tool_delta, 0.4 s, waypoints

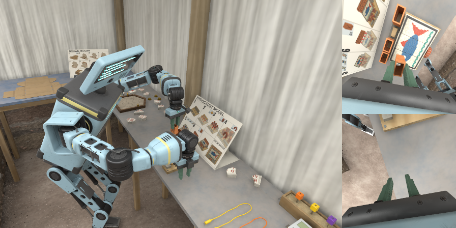R 93 784 822, 0 100 0, 87 1 49, 33. L 48 708 1140, 0 100 0, -78 0 -63, 23. Base. Camera 1738, 2 48 88, 100 -4 0

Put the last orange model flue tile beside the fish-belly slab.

R500500500499499500500 L573468496500501517493 B500500500
